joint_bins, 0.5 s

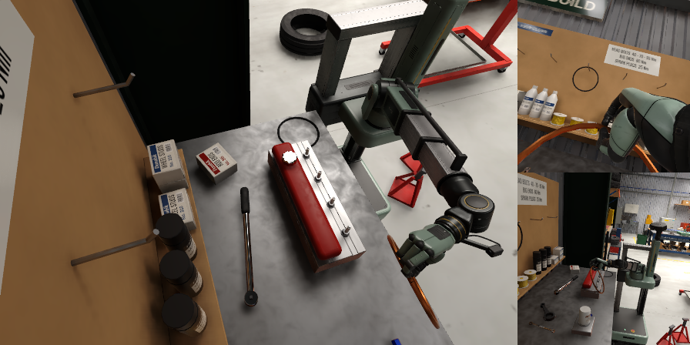R joints 23 110 143 143 -74 -58 84, 716 -473 351, 35 -71 -60, -12 -68 73, 0, tips 17 35 107, 19 54 108, 6 45 63, -10 44 56. Torso joints 548. Camera 763 -833 1011, -51 18 -84, 31 95 2

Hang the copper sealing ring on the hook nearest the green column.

128 129 129 129 129 128 127 0 128 128 128 128 128 128 128 128 128 128 128 128 145
